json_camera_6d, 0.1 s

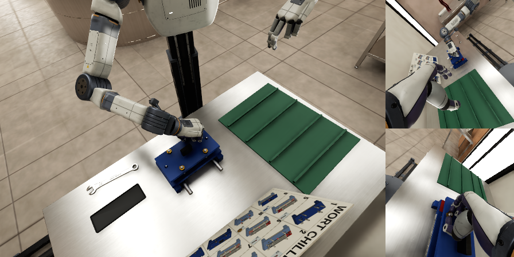R -1 36 787, 10 57 82, 91 -39 16, 5, tips 18 33 106, 18 61 108, 7 44 71, -10 40 63, -21 39 57. L 285 -288 652, 10 57 81, 77 -56 29, 70, tips 15 -5 125, 24 -89 125, 6 -89 125, -10 -40 66, -22 -40 59. Base. Camera 745, -10 -57 -82
{"right": {"position": [-0.001, 0.036, 0.787], "rotation": [-0.406, -0.727, 0.554, 0.909, -0.385, 0.160], "gripper": 0.005, "thumb": [0.018, 0.033, 0.106], "index": [0.018, 0.061, 0.108], "middle": [0.007, 0.044, 0.071], "ring": [-0.010, 0.040, 0.063], "little": [-0.021, 0.039, 0.057]}, "left": {"position": [0.285, -0.288, 0.652], "rotation": [-0.624, -0.601, 0.500, 0.775, -0.560, 0.294], "gripper": 0.070, "thumb": [0.015, -0.005, 0.125], "index": [0.024, -0.089, 0.125], "middle": [0.006, -0.089, 0.125], "ring": [-0.010, -0.040, 0.066], "little": [-0.022, -0.040, 0.059]}, "base": [0.000, 0.000, 0.000]}

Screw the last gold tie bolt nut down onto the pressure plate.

{"right": {"position": [-0.004, 0.037, 0.786], "rotation": [0.104, -0.819, 0.564, 0.990, 0.029, -0.140], "gripper": 0.000, "thumb": [0.019, 0.044, 0.101], "index": [0.021, 0.048, 0.102], "middle": [0.007, 0.044, 0.069], "ring": [-0.010, 0.040, 0.061], "little": [-0.020, 0.039, 0.056]}, "left": {"position": [0.285, -0.288, 0.652], "rotation": [-0.624, -0.601, 0.500, 0.775, -0.560, 0.293], "gripper": 0.070, "thumb": [0.015, -0.005, 0.125], "index": [0.024, -0.090, 0.125], "middle": [0.006, -0.090, 0.125], "ring": [-0.010, -0.040, 0.066], "little": [-0.022, -0.040, 0.059]}, "base": [0.000, 0.000, 0.000]}
